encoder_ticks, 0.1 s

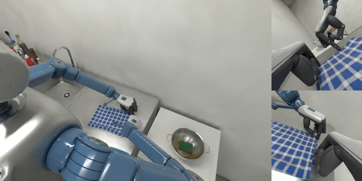R joints 28 52 -74 122 3 -60 87, 538 -142 82, 3 22 -98, 100 0 4, 0, tips 30 62 114, 25 67 177, 9 62 106, -14 57 94, -31 55 85. L joints 68 21 -116 71 9 30 53, 663 -113 78, -1 -50 -86, 0 86 -50, 0, tips 30 -63 114, 24 -69 177, 9 -62 105, -15 -58 94, -31 -55 85. Torso joints 636. Camera -10 -437 1149, 63 29 -72, 45 -89 3
2372,2638,1203,3440,2082,1368,3034,0,30,62,114,25,67,177,9,62,106,-14,57,94,-31,55,85,2823,2284,723,2859,2155,2394,2654,0,30,-63,114,24,-69,177,9,-62,105,-15,-58,94,-31,-55,85,636

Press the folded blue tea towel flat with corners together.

2368,2636,1204,3434,2077,1373,3035,0,30,63,114,24,67,177,9,61,106,-14,57,94,-31,55,85,2822,2284,723,2857,2155,2394,2654,0,31,-63,114,24,-68,177,9,-62,105,-15,-58,94,-31,-55,84,636
